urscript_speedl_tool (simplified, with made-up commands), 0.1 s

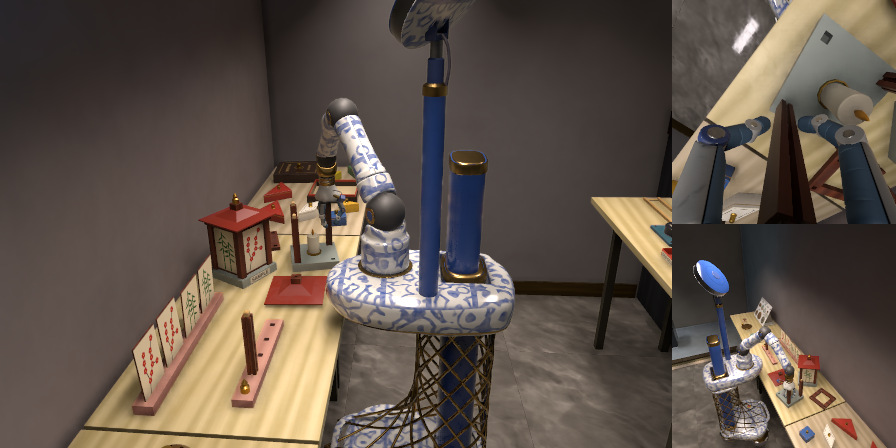R -55 796 1932, 0 100 0, -99 0 -12, 37, tips 0 -26 146, 23 13 146, -23 13 147. Base. Camera 920, -1 39 92, 100 3 0

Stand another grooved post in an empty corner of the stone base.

speedl(in_tool([-0.009, 0.005, -0.130, 0.00, 0.00, 0.00]), a=5)
rq_move(188)
set_thumb([0.000, 0.000, 0.000])
set_index([0.000, 0.000, 0.000])
set_middle([0.000, 0.000, 0.000])
set_base([0.000, 0.000, 0.00])
